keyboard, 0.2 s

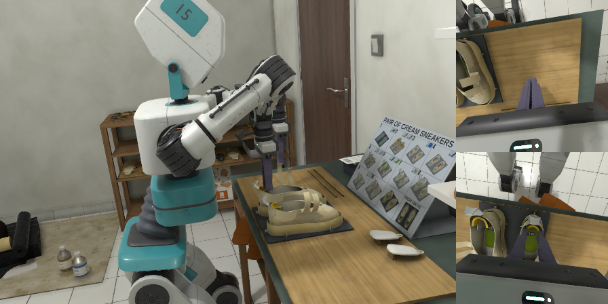R 86 512 1257, 0 100 0, -15 0 99, 26. L 160 507 1480, 0 100 0, -15 0 99, 2. Base. Camera 635, -3 29 96, 99 10 0

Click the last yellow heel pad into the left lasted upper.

R> f6 L> z4
